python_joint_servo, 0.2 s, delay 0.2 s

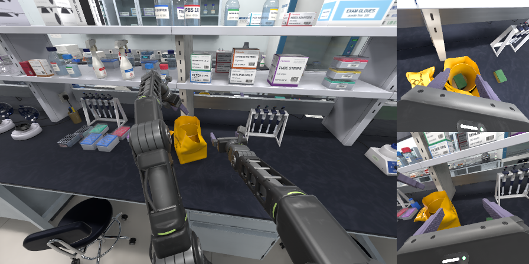R joints -67 53 -13 79 6 -7 -6, 477 460 282, 52 80 -31, 84 -54 0, 110. L joints 63 16 1 52 20 69 -52, 409 744 319, 59 16 -79, 28 -96 1, 73. Torso joints 540. Camera 25 74 715, 49 65 -58, 80 -60 0
right.servo_j([-1.174, 0.929, -0.226, 1.375, 0.108, -0.114, -0.108])
right.gripper.move(0.110)
left.servo_j([1.104, 0.279, 0.023, 0.911, 0.348, 1.211, -0.910])
left.gripper.move(0.073)
torso.move(0.540)

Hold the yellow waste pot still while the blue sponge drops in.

right.servo_j([-1.174, 0.928, -0.226, 1.376, 0.108, -0.114, -0.108])
left.servo_j([1.104, 0.279, 0.023, 0.912, 0.347, 1.212, -0.909])
left.gripper.move(0.110)
